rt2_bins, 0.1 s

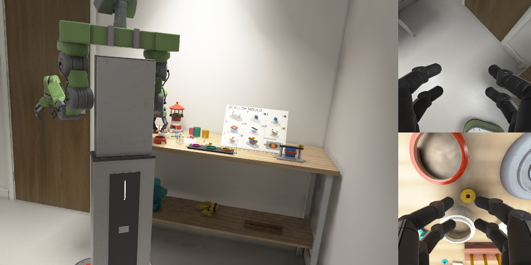R 480 -359 72, 5 -3 -100, 57 82 0, 28, tips 19 -22 147, 18 22 146, -18 22 147, -18 -22 146. L 568 330 149, 52 15 -84, 24 -97 -3, 64, tips 18 40 147, 18 -40 146, -18 -40 146, -18 40 147. Base. Camera -1484 280 544, 88 -42 -22, -42 -91 8

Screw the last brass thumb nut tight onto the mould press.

0 128 130 125 129 131 129 198 128 128 128 128 128 128 128 128 128 128 128 128 128 128 128 128 128 128 124 128 128 128 128 128 128 128 128 128 128 128 128 128 128 128
